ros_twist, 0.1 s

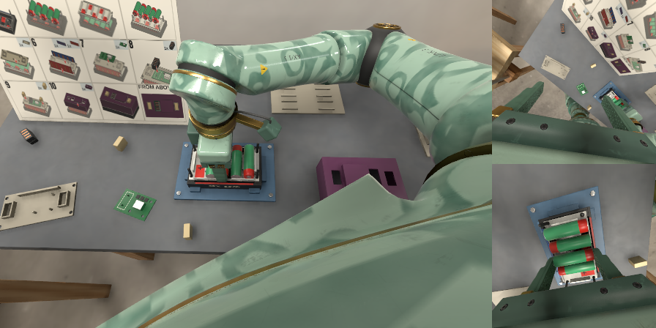R 341 -102 60, 3 -2 -100, -86 50 -3, 69. L 492 174 318, 0 0 -100, 0 -100 0, 110. Base. Head -29 62. Camera 116 -31 472, 41 -23 -88, -48 -88 0

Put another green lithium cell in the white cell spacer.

right_twist: {linear: {x: 0.002, y: -0.005, z: -0.010}, angular: {x: -0.02, y: 0.01, z: 0.01}}
right_gripper: {position: 0.059}
left_twist: {linear: {x: 0.000, y: 0.000, z: 0.000}, angular: {x: 0.00, y: 0.00, z: 0.00}}
left_gripper: {position: 0.110}
cmd_vel: {linear: {x: 0.000, y: 0.000}, angular: {z: 0.00}}
head: {pan: 0.00, tilt: 0.00}
